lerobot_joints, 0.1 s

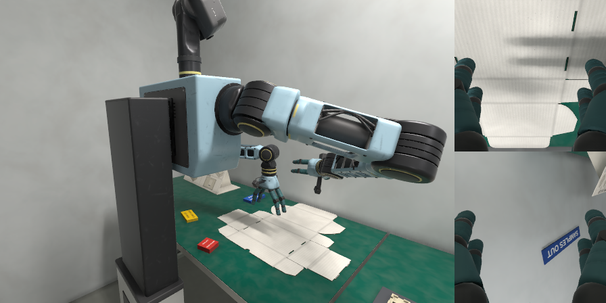R joints 58 64 -86 113 -1 -4 -9, 536 -103 1087, 63 71 -32, -68 70 21, 112, tips 19 -66 131, 19 66 131, -19 66 131, -19 -66 131. L joints 52 17 -78 92 54 -91 -19, 408 7 937, 0 0 -100, 0 100 0, 112, tips 19 66 131, 19 -66 131, -19 -66 131, -19 66 131. Torso joints 845. Base. Camera -298 -567 1337, 64 75 -19, 76 -65 -2
{"right_j1.pos": 57.9, "right_j2.pos": 63.6, "right_j3.pos": -85.8, "right_j4.pos": 112.7, "right_j5.pos": -0.7, "right_j6.pos": -4.1, "right_j7.pos": -8.8, "right_grip.pos": 100, "right_thumb_x.pos": 18.6, "right_thumb_y.pos": -66.0, "right_thumb_z.pos": 131.1, "right_index_x.pos": 18.6, "right_index_y.pos": 66.0, "right_index_z.pos": 131.1, "right_middle_x.pos": -18.6, "right_middle_y.pos": 65.9, "right_middle_z.pos": 131.1, "right_ring_x.pos": -18.6, "right_ring_y.pos": -66.0, "right_ring_z.pos": 131.1, "left_j1.pos": 51.7, "left_j2.pos": 16.6, "left_j3.pos": -77.7, "left_j4.pos": 92.1, "left_j5.pos": 53.7, "left_j6.pos": -91.0, "left_j7.pos": -18.8, "left_grip.pos": 100, "left_thumb_x.pos": 18.6, "left_thumb_y.pos": 66.0, "left_thumb_z.pos": 131.1, "left_index_x.pos": 18.6, "left_index_y.pos": -66.1, "left_index_z.pos": 131.1, "left_middle_x.pos": -18.6, "left_middle_y.pos": -66.1, "left_middle_z.pos": 131.0, "left_ring_x.pos": -18.6, "left_ring_y.pos": 66.0, "left_ring_z.pos": 131.1, "t1.pos": 845.0, "forward.pos": 0.0, "left.pos": 0.0, "turn_left.pos": 0.0}

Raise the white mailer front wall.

{"right_j1.pos": 49.3, "right_j2.pos": 66.5, "right_j3.pos": -90.4, "right_j4.pos": 120.2, "right_j5.pos": 10.5, "right_j6.pos": -29.6, "right_j7.pos": -39.6, "right_grip.pos": 100, "right_thumb_x.pos": 18.6, "right_thumb_y.pos": -65.8, "right_thumb_z.pos": 131.2, "right_index_x.pos": 18.6, "right_index_y.pos": 65.7, "right_index_z.pos": 131.2, "right_middle_x.pos": -18.6, "right_middle_y.pos": 65.7, "right_middle_z.pos": 131.2, "right_ring_x.pos": -18.6, "right_ring_y.pos": -65.7, "right_ring_z.pos": 131.2, "left_j1.pos": 51.8, "left_j2.pos": 16.7, "left_j3.pos": -77.7, "left_j4.pos": 92.1, "left_j5.pos": 53.8, "left_j6.pos": -91.0, "left_j7.pos": -18.8, "left_grip.pos": 100, "left_thumb_x.pos": 18.6, "left_thumb_y.pos": 66.1, "left_thumb_z.pos": 131.0, "left_index_x.pos": 18.6, "left_index_y.pos": -66.1, "left_index_z.pos": 131.0, "left_middle_x.pos": -18.6, "left_middle_y.pos": -66.1, "left_middle_z.pos": 131.0, "left_ring_x.pos": -18.6, "left_ring_y.pos": 66.1, "left_ring_z.pos": 131.0, "t1.pos": 844.1, "forward.pos": 0.1, "left.pos": 0.0, "turn_left.pos": 0.0}
